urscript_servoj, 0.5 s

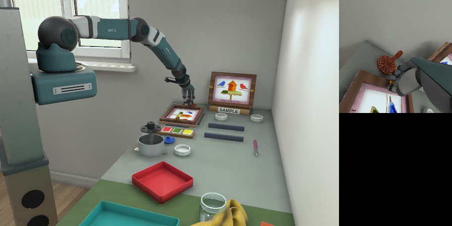R joints -18 83 49 12 0, 764 245 46, 0 0 -100, 95 31 0, 10, tips 16 34 124, 24 59 126, 6 58 125. Torso joints 771. Base. Camera -137 -908 507, 53 78 -34, 83 -56 0
servoj([-0.3148, 1.4418, 0.8520, 0.2024, 0.0004])
rq_move(229)
set_thumb([0.016, 0.034, 0.124])
set_index([0.024, 0.059, 0.126])
set_middle([0.006, 0.058, 0.125])
set_torso([0.771])
set_base([0.000, 0.000, 0.0000])

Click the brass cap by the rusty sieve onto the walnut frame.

servoj([-0.3149, 1.4313, 0.8629, 0.2014, 0.0001])
rq_move(255)
set_thumb([0.017, 0.046, 0.121])
set_index([0.022, 0.052, 0.123])
set_middle([0.006, 0.055, 0.124])
set_base([0.000, 0.000, -0.0004])
